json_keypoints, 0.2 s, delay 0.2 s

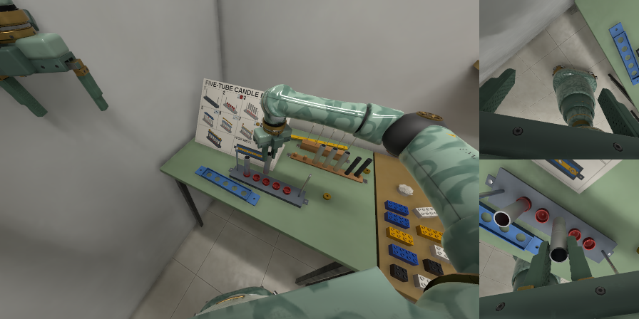R 507 -202 960, -1 -2 -100, 10 -99 2, 22. L 523 272 1201, 0 1 -100, 0 -100 -1, 110. Base. Camera 141 -16 1379, 66 -14 -74, -21 -98 0
{"right": {"points": [508.2, -198.8, 1079.9, 505.0, -180.8, 959.4, 509.3, -222.5, 960.4]}, "left": {"points": [523.0, 271.6, 1321.2, 523.0, 207.4, 1200.8, 522.8, 337.4, 1201.6]}, "base": [0.0, 0.0, 0.000]}

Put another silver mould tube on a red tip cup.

{"right": {"points": [518.8, -162.1, 1077.2, 516.8, -147.3, 956.9, 520.3, -181.1, 957.5]}}
